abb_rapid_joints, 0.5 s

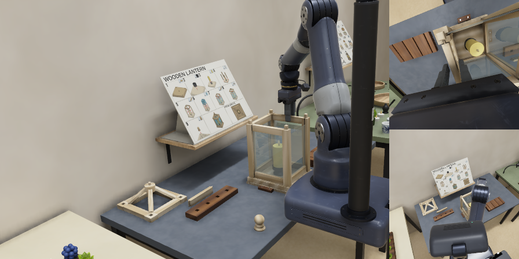R joints 42 27 92 0 60 -42, 372 -282 971, 0 0 -100, 0 100 0, 26. Torso joints 494. Base. Camera -384 1112 1462, 65 -70 -31, -75 -65 -9
MoveAbsJ [42.1,27.5,92.0,0.1,60.3,-42.2], vmax, fine, tool0;
g_MoveTo 25.9;
Set_torso [493.5];
Set_base [0.0,0.0,0.0];

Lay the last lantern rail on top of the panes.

MoveAbsJ [38.0,22.1,91.2,0.0,66.5,-32.2], vmax, fine, tool0;
Set_base [0.0,0.2,0.0];
